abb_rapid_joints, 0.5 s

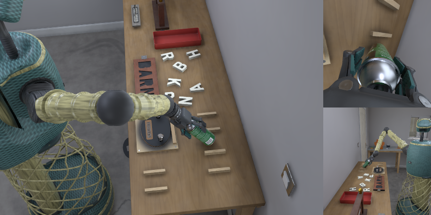R joints 156 51 -7 129 -132 -47 26, 628 -530 100, 50 -36 -78, 63 -46 62, 75. Torso joints 658. Camera 7 -1323 1470, 31 56 -77, 85 -53 -4
MoveAbsJ [156.3,50.9,-6.5,128.7,-132.3,-46.9,26.2], vmax, fine, tool0;
g_MoveTo 74.8;
Set_torso [658.1];

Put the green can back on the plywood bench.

MoveAbsJ [156.3,50.7,-6.5,128.6,-131.8,-46.6,25.9], vmax, fine, tool0;
g_MoveTo 34.8;
